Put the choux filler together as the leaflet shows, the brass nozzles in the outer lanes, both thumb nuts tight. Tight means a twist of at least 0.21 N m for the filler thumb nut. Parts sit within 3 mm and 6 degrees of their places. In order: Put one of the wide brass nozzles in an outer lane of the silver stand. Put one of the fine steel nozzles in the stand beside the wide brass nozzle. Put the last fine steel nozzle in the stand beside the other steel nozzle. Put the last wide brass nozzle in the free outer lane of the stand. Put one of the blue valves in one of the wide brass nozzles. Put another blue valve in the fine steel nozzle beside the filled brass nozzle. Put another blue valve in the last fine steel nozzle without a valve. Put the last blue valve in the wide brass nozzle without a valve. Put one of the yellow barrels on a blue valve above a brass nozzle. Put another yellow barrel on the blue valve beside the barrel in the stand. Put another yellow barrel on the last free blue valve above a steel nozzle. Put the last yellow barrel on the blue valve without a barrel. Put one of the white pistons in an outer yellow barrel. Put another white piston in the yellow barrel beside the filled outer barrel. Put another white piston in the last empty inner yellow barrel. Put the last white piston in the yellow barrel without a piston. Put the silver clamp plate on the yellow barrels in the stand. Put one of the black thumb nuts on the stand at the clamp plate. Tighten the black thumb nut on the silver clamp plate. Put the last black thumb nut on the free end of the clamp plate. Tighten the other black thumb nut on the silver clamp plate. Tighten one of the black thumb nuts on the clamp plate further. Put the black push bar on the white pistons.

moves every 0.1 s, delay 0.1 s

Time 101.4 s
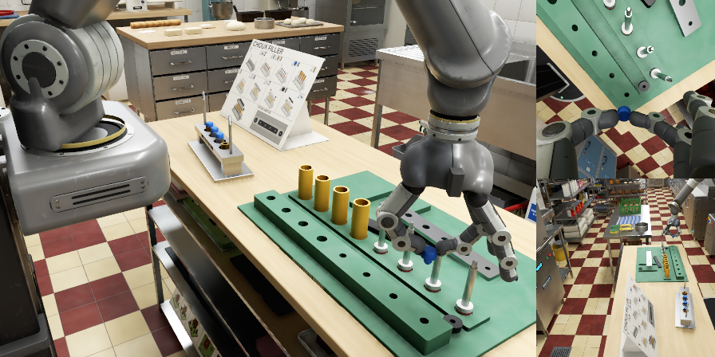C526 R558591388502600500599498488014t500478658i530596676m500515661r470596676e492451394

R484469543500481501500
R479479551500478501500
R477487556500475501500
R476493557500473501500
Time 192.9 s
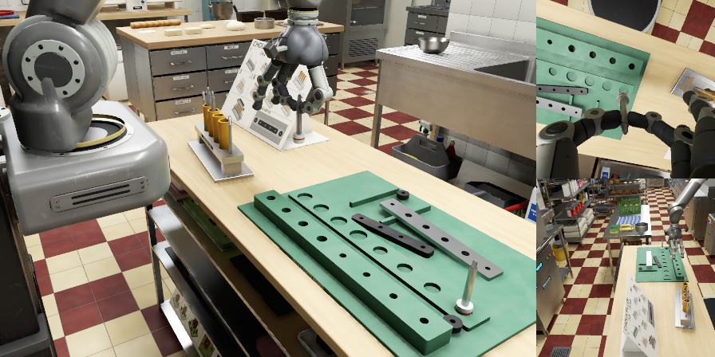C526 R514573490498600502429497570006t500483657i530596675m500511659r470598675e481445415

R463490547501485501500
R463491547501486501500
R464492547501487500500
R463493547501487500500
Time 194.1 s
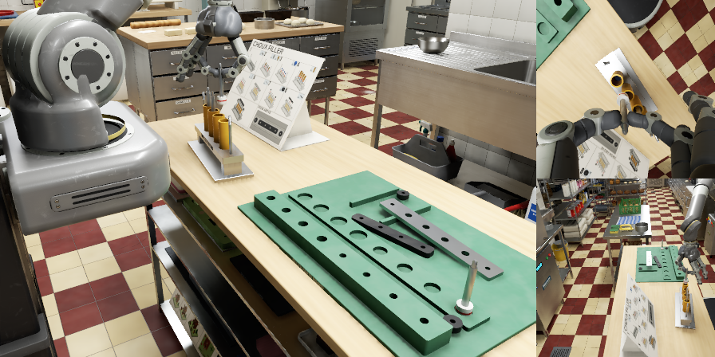C526 R466571549495600500403495523006t500483657i530596675m500511659r470598675e480464456

R495515505
R499511501
R501506500
hold
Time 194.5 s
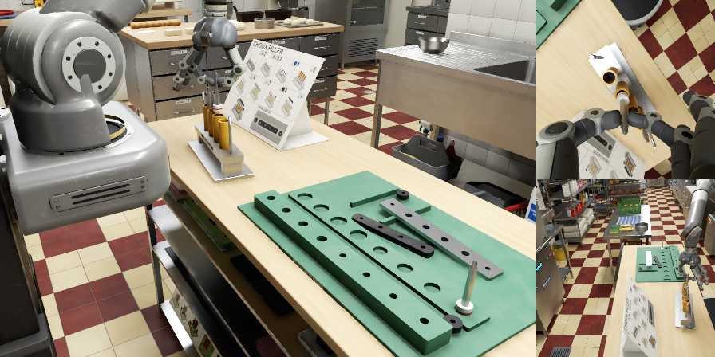C526 R464577551495600501402495521006t500483657i530596675m500511659r470598675e479468461

R500500499
hold
hold
R501501500500500501500
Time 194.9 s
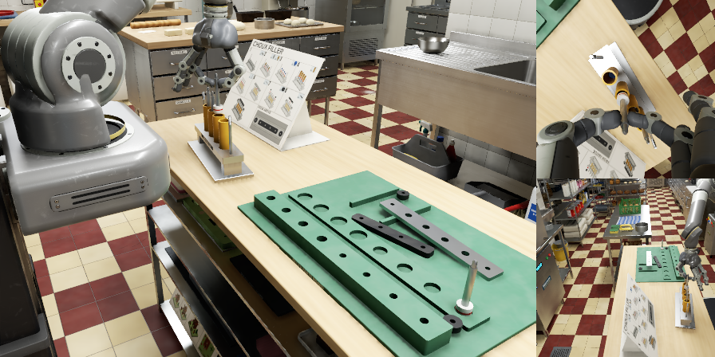C526 R464577551495600501402495521006t500483657i530596675m500511659r470598675e480468460

R501504499
R501505499
R500505500
R500505500
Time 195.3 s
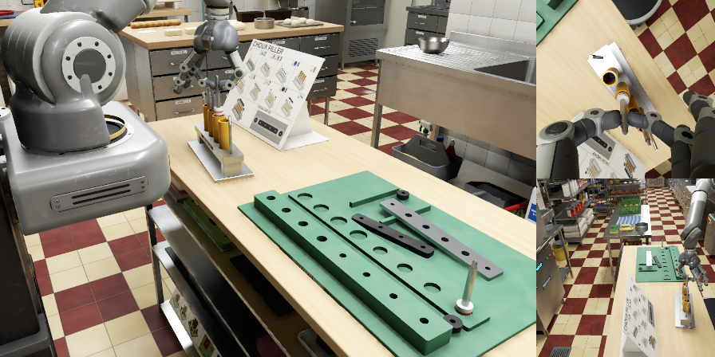C526 R465579551494600501402494521006t500483657i530596675m500511659r470598675e480469461

R500505500
R500505499
R500505499
R500505500
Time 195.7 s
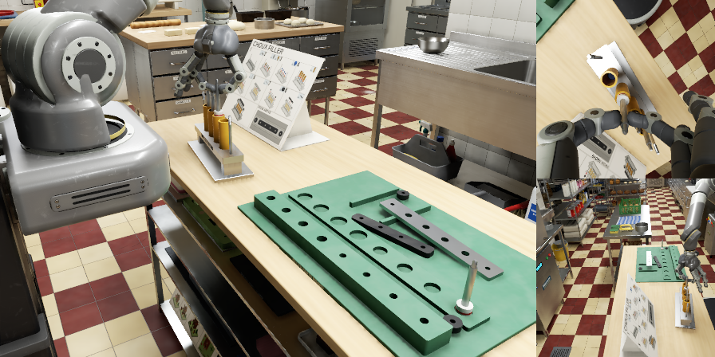C526 R465581551494600501402494521006t500483657i530596675m500511659r470598675e481470461

R500504500t500510495i500499501m500482488r500499500
R500504500
R500505500
R500505500r500497501
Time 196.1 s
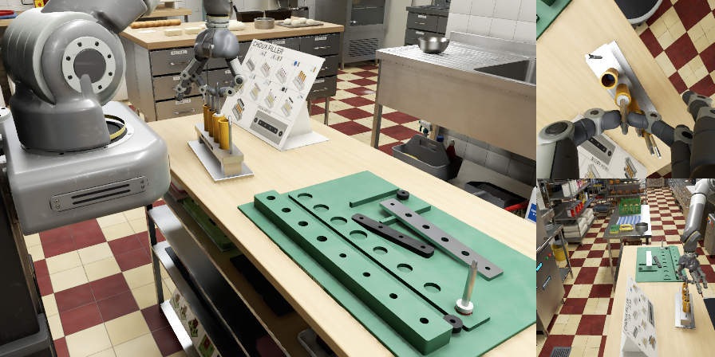C526 R465583551494600501402494521006t500483657i530595676m500511659r470597675e481471462

R500505499
R500505499
R500504500
R500504500
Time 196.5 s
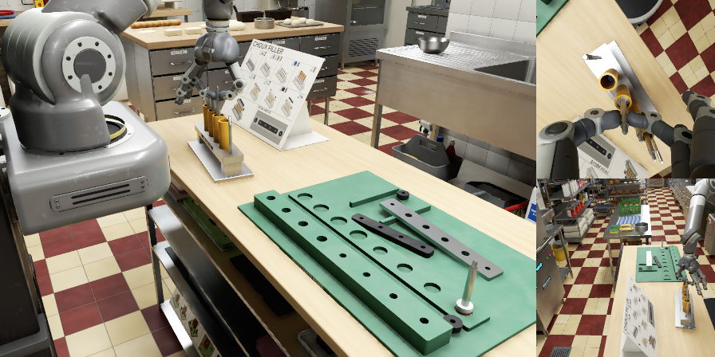C526 R465586551494600501402494521006t500483657i530595676m500511659r470595676e481472463

R500505500
R500505500
R500505500
R500505500
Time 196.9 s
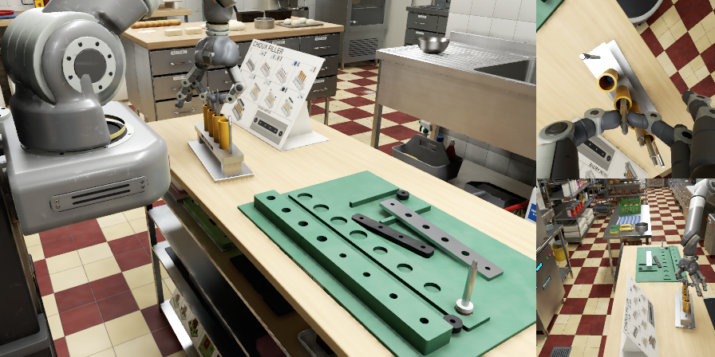C526 R465588551494600501402494521006t500483657i530595676m500511659r470594676e482473463

R501504499
R501504499
R500505500
R500505500
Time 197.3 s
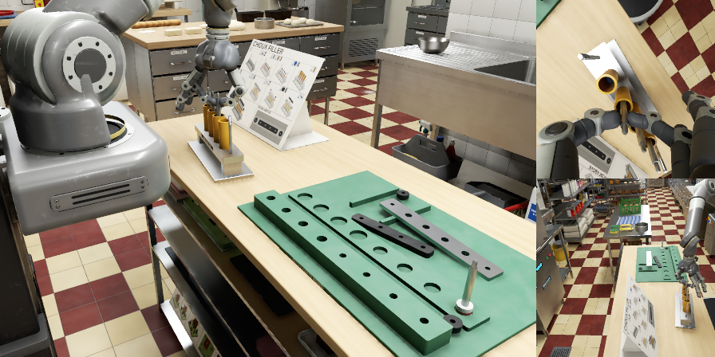C526 R465590551494600501402494521006t500483657i530595676m500511659r470594676e482474464

R500504500
hold
R500501500
hold
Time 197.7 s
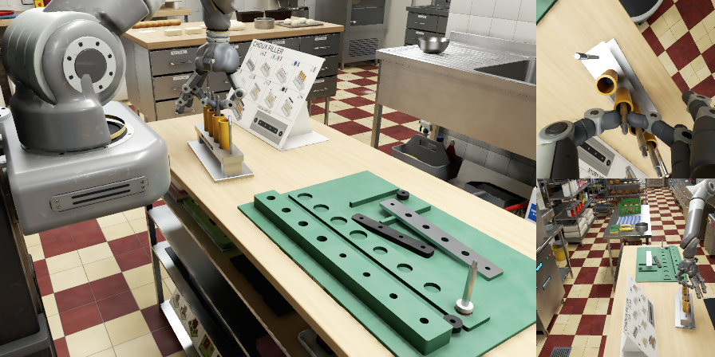C526 R465592551494600501402494521006t500483657i530595676m500511659r470594676e482475465

hold
Rt500507497m500486492
R500499499500501500500t500502499m500495498
Rt500499500m500501500
R500499500500499500500t500498500m500502500
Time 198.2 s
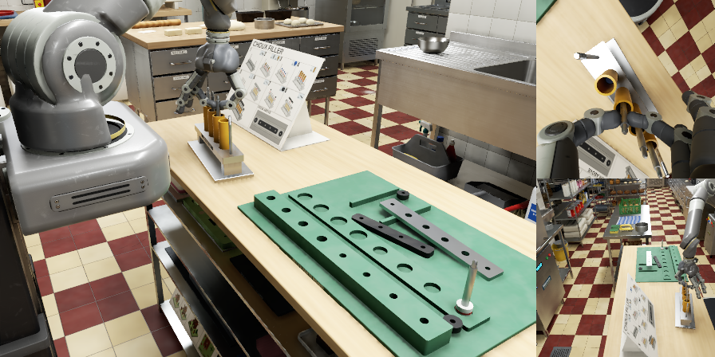C526 R465592551494600501403494522006t500482657i530595676m500511660r470594676e482475465

R500494500t500497499m500503499
R500487500t500496500m500503499
R500479500t500490500i500514493m500511500r500515492
R501475499t500494501i500520489r500520489
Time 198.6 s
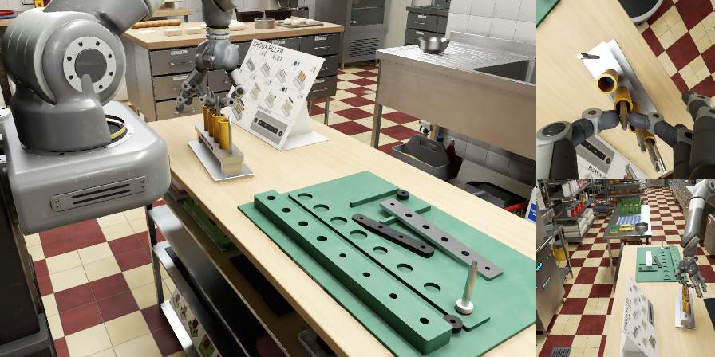C526 R465589551494600501402494521012t500479657i530595676m500515659r470594676e482474464

R501477499i500522486r500522486
R502482497499501501500i500516489m500503500r500516489
R507484490499502500500i500511491r500511491
R514484481500503500500i500507494r500507494
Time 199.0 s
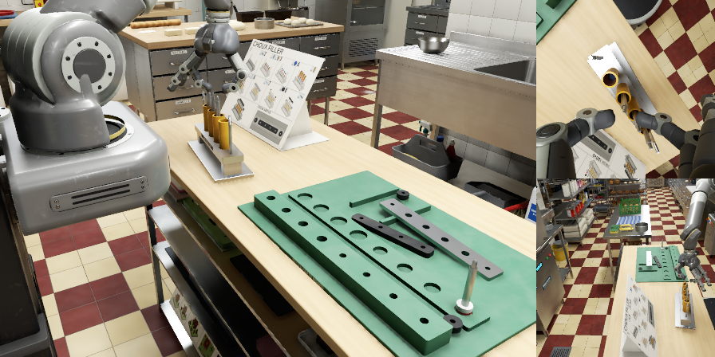C526 R465579550494600501402494521028t500473658i530617663m500525660r470617663e481469460

R521483471500506500500
R528486462499508500500i500505496
R532490457499509500500r500501499e508479462
R535493453499510500500
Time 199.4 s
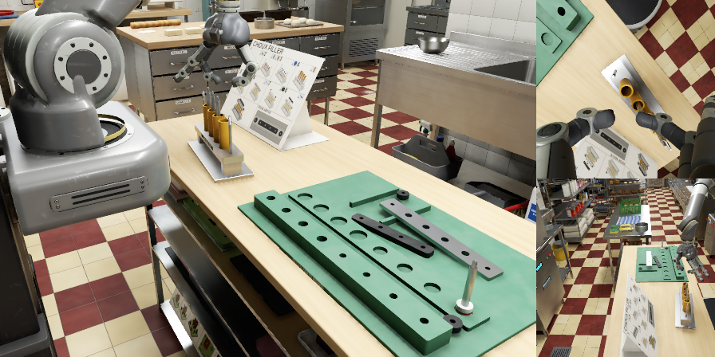C526 R474572538495600502405495529028t500473658i530621660m500525660r470624657e482460448

R536496451499511500500i500501499
R536498451499512500500
R536500451499512499500
R536501451499513499500
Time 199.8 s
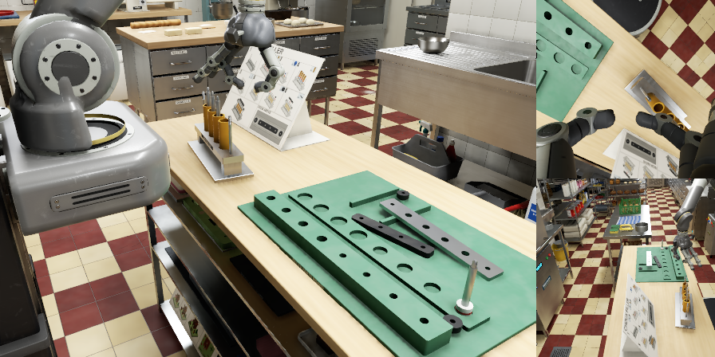C526 R490570517495600502411495545028t500473658i530625657m500525660r470624657e483451431

R535502452499514500500
R536504452499514500500
R536505452499514500500
R536505451499514499500
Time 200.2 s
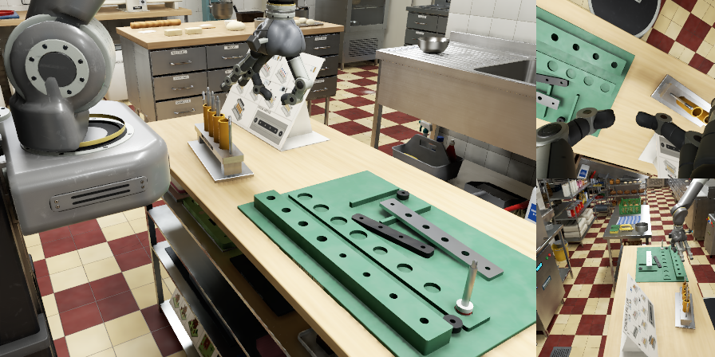C526 R506571495497600503422496563028t500473658i530625657m500525660r470624657e480445417

R536505452499514499500
R535506452499515500500
R536507452498515500500
R536507452499515499500
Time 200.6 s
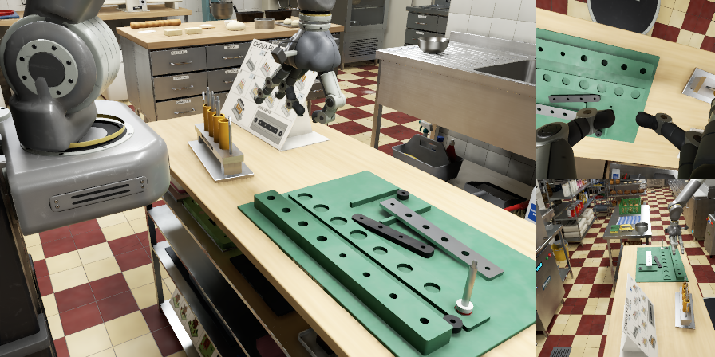C526 R522574473497600503438496579028t500473658i530625657m500525660r470624657e479443408

R536508452499514499500e507503482
R536508452499514499500
R536509452499514499500
R535510452499514500500
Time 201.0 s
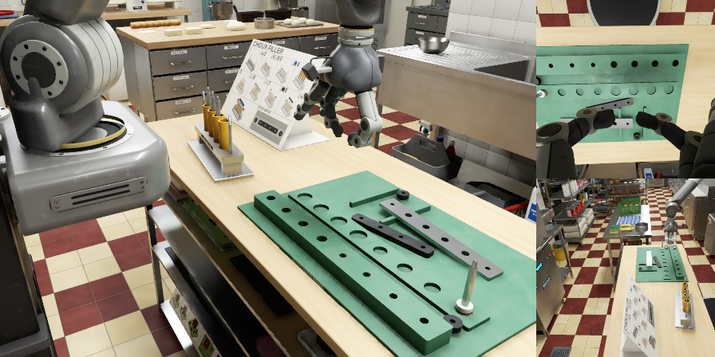C526 R539577452499600502458497591028t500473658i530625657m500525660r470624657e482445400

R535510453499513500500
R535510453499513499500
R536511453499513499500
R535512453499512499500
